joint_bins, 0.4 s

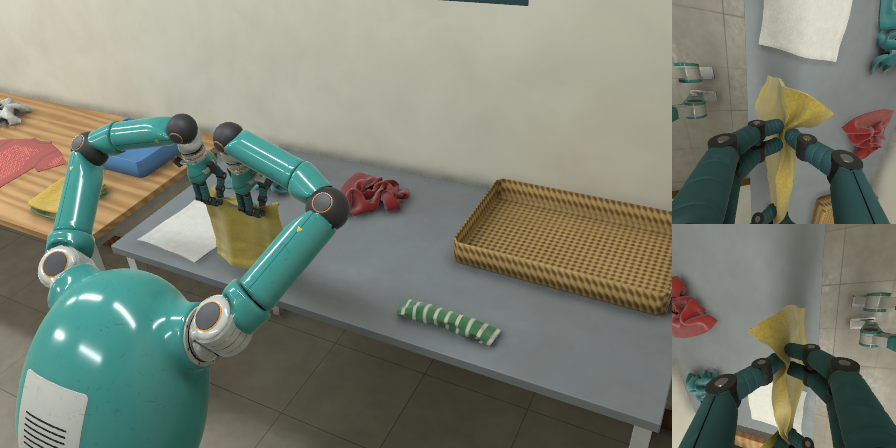R joints 148 61 -71 105 111 -102 -100, 457 -81 253, 26 0 -97, -97 0 -26, 0, tips 0 -8 143, 12 8 145, -12 9 145. L joints 151 57 -75 103 -69 99 81, 458 55 254, 26 -1 -96, 96 0 26, 1, tips 0 9 144, 12 -8 144, -12 -8 144. Torso joints 331. Base. Camera -638 -1022 1153, 69 45 -56, 49 -87 -10

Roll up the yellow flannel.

125 129 129 135 134 129 134 0 128 128 128 128 128 128 128 128 128 125 129 129 134 134 127 134 0 128 128 128 128 128 128 128 129 127 128 128 128 128
